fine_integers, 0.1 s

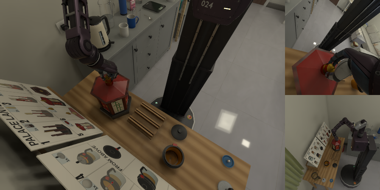R 361 -318 256, 17 -12 -98, -79 57 -21, 23, tips 12 20 104, 21 55 105, 5 56 105, -8 34 49, -18 33 45. Base. Camera 647 -4 732, -48 -24 -84, -45 89 1
36102,-31837,25628,-13844,27024,-2872,2288,1219,2007,10447,2059,5522,10520,539,5588,10522,-782,3395,4931,-1778,3332,4456,0,0,0

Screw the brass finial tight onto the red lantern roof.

36062,-31742,25618,-6926,30043,-3159,773,1377,3255,10149,1961,5033,10422,522,5153,10333,-882,3463,4765,-1767,3375,4369,-1,5,1
